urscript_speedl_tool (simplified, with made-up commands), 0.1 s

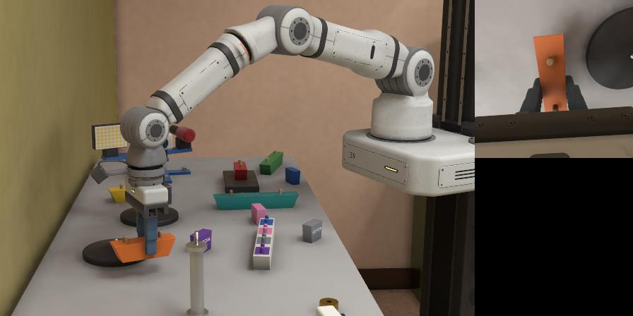R -169 473 1326, -1 100 0, -44 0 90, 31. Base. Camera 533, 0 22 97, 100 0 0

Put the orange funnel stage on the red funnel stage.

speedl(in_tool([-0.208, 0.123, -0.088, 0.01, 0.04, 0.41]), a=5)
rq_move(255)
set_base([0.000, 0.000, 0.00])
